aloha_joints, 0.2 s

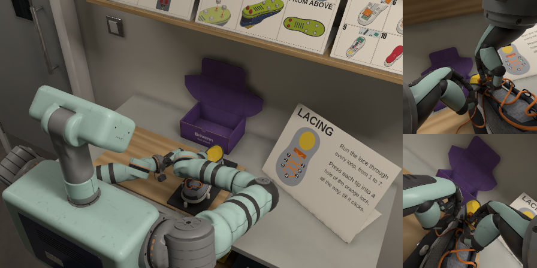R joints 70 26 -83 93 44 -85 129, 516 17 106, 21 15 -97, 98 -8 20, 4, tips 15 27 90, 15 51 92, 5 36 63. L joints 24 30 -43 98 -7 -30 90, 522 53 102, 45 -57 -69, -84 -1 -54, 0, tips 15 -32 91, 16 -44 92, 5 -37 53. Torso joints 358. Base. Camera -366 -492 1150, 66 37 -65, 49 -87 0
[0.412, 0.521, -0.746, 1.716, -0.124, -0.522, 1.576, 0.00, 0.015, -0.032, 0.091, 0.016, -0.044, 0.092, 0.005, -0.037, 0.053, 1.217, 0.459, -1.456, 1.631, 0.773, -1.489, 2.255, 0.05, 0.015, 0.027, 0.090, 0.015, 0.051, 0.092, 0.005, 0.036, 0.063, 0.358, 0.000, 0.000, 0.000]

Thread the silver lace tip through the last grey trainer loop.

[0.415, 0.524, -0.748, 1.716, -0.119, -0.522, 1.576, 0.00, 0.017, -0.044, 0.084, 0.018, -0.032, 0.084, 0.005, -0.037, 0.053, 1.217, 0.453, -1.456, 1.624, 0.772, -1.487, 2.253, 0.05, 0.015, 0.027, 0.090, 0.015, 0.052, 0.092, 0.005, 0.036, 0.063, 0.358, 0.000, 0.000, 0.000]
